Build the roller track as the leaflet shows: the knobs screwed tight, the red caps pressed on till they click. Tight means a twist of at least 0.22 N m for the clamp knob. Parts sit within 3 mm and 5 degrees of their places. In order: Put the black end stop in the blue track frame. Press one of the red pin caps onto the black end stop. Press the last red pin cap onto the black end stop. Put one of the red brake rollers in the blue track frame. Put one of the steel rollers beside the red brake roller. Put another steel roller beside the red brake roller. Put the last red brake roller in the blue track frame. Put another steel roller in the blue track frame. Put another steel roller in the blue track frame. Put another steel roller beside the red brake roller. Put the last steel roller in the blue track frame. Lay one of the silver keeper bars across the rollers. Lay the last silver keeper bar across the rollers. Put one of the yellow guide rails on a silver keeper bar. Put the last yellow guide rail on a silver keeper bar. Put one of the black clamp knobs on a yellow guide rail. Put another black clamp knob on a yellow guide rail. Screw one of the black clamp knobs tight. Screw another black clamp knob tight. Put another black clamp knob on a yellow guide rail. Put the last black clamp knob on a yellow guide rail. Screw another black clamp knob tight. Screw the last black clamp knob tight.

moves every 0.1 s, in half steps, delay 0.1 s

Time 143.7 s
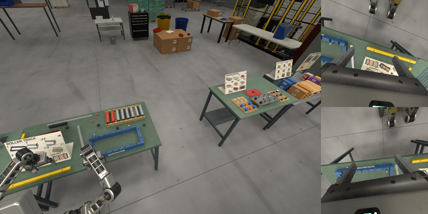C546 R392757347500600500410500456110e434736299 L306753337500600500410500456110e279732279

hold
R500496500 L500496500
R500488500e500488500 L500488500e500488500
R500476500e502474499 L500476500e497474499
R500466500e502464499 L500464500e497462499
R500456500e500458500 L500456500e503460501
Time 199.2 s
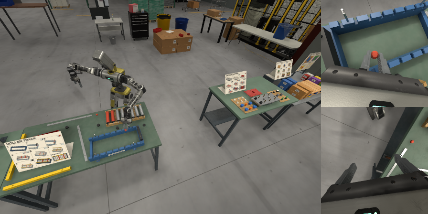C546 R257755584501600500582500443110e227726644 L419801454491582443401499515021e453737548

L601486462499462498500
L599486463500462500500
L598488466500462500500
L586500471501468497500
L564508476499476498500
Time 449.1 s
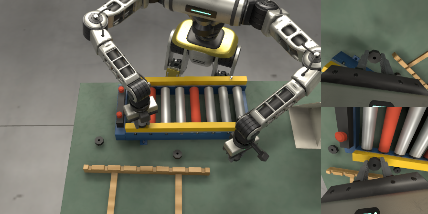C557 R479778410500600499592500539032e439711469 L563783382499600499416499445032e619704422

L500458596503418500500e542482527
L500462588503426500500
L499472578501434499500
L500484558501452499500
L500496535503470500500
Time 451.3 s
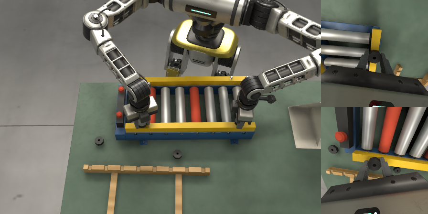C557 R479778410500600499592501539032e439711469 L569777411500600499488499401032e635701432

L500504500
hold
hold
R500504500500548500500 L500504500500548500500
R500504500500598500500 L500504500500596500500e506516500
R500504500500616500500 L500502500499614499500
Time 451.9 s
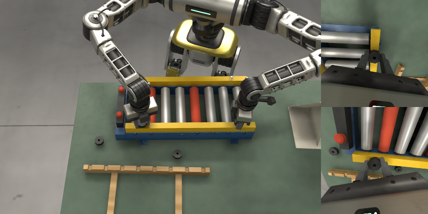C557 R479778410500600499599500515032e439711469 L569778411499600499464499407032e635702432

R500504500500618500500e501488501 L500502500499616499500
R500504500500616500500 L500502500499616499500
R500504500500616500500 L500502500499614499500
R500502500499618499500 L500502500497614500500e501498501
R501502499499618499500 L500502500497614500500
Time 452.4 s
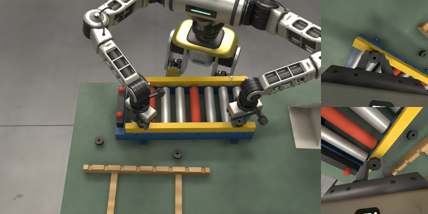C557 R479778410500600500558500418032e440709469 L568778411499600500401499489032e635704432

R501502499499618499500 L500502500497614500500
R501502499497616500500 L500502500497614500500
R501502499499616501500e503488500 L500502500497614500500e501500501
R501502499497616500500 L500502500497614500500
R501502499497616500500 L501502499497616500500
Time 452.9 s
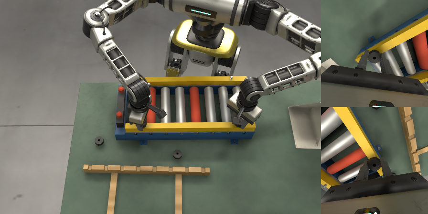C557 R479778410500600500452500412032e441707469 L568778411500600500445499583032e635704431

R501502499499616501500 L501502499497616500500e501498501
R501502499499616501500 L501502499497614500500
R501502499499616501500e506482500 L501502499496614501500
R501502499499616501500 L501502499496614501500
R501502499499616501500 L501502499497614500500
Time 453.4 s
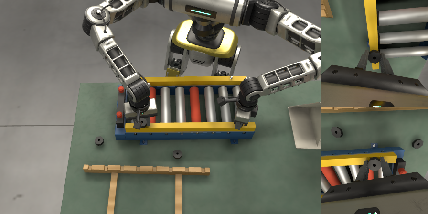C557 R479778410500600500400500504032e442704469 L568778411500600500549500587032e635705431

R501502499499616501500 L501502499497614500500e501498501
R501502499499616501500 L501502499499614501500
R500502500499616501500 L501502499499614501500
R500502500499616501500 L501502499499614501500
R500502500501616501500 L501502499499614501500e501502501
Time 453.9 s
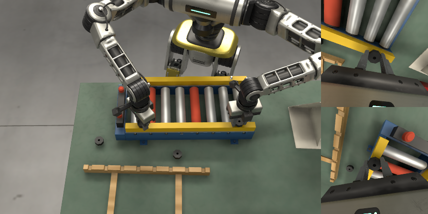C557 R479778410500600500460501592032e443701469 L569778411500600500600500496032e636706431

R500502500501616501500 L501502499499614501500
R500502500500616500500e513480496 L500500497499614501500
R500500500500608500500 L500500497499606501500
R500500500500568500500 L499500499499566501500
L500500500499522501500
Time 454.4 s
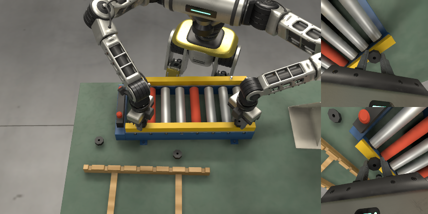C557 R479778410500600499558500581032e445696468 L569778411500600500549500413032e636706431

hold
hold
R500500500500500500515 L499500499499500501514
R500500500500500500512 L499500499499500501512
hold
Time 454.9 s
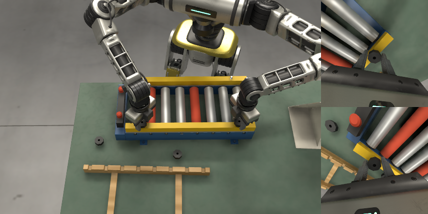C557 R479778410500600499562500579044e445696468 L568778411500600499546500411045e636706432

hold
R500500500500474500500 L501502501500474500500e497494500
R500500500501430501500 L501502501500430500500
R500502500501400501500 L500500500501400501500
R499500499500390500500 L500498500501390501500e501494501
